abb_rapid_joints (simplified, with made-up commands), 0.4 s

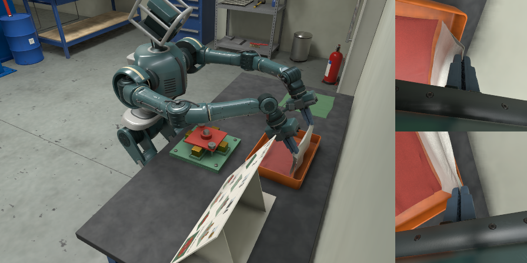R joints 93 16 -81 51 -108 66 -52, 725 -114 135, 57 12 -82, 82 -6 56, 3. L joints 92 13 -79 50 -112 68 -48, 722 99 134, 56 -10 -82, 83 10 56, 3. Torso joints 318. Base. Camera 884 -1000 819, -44 68 -58, 84 54 -1
T_ROB_R: MoveAbsJ [92.7,15.6,-81.5,50.7,-108.2,66.4,-51.6], v10, fine, tool0;
T_ROB_R: g_MoveTo 2.5;
T_ROB_L: MoveAbsJ [91.6,13.3,-79.1,50.4,-112.0,68.5,-47.8], v10, fine, tool0;
T_ROB_L: g_MoveTo 2.8;
Set_torso [318.4];
Set_base [0.0,0.0,0.0];

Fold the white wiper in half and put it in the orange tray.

T_ROB_R: MoveAbsJ [90.8,20.9,-83.0,62.4,-111.5,65.6,-44.1], v150, fine, tool0;
T_ROB_R: g_MoveTo 4.8;
T_ROB_L: MoveAbsJ [89.5,18.3,-80.8,62.0,-115.2,68.2,-40.2], v150, fine, tool0;
T_ROB_L: g_MoveTo 5.3;
